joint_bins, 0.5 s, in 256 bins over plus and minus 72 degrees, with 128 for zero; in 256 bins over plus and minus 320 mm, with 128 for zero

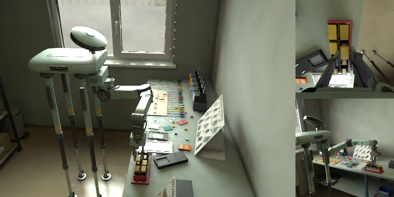R joints 24 105 94 74 74 91 -6, 516 -535 887, -1 0 -100, -100 2 1, 24. Torso joints 609. Base. Camera 639 -1602 1809, -6 89 -46, 100 6 0

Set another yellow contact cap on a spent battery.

130 126 130 126 130 127 128 45 128 128 128 128
